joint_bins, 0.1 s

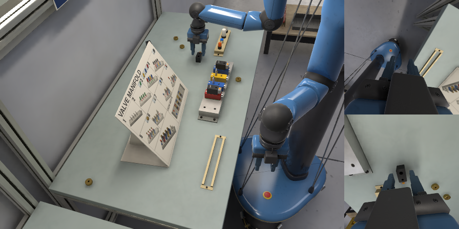R joints 27 -8 105 0 -97 -94, 355 -357 51, 0 0 -100, 92 -40 0, 43. L joints 41 -11 125 0 -114 34, 284 393 140, 0 0 -100, 97 -25 0, 36. Torso joints 831. Base. Camera 564 875 953, -2 -68 -73, -99 12 -9

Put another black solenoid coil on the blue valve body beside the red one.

127 128 125 127 131 128 116 128 128 128 128 128 128 97 128 128 128 128
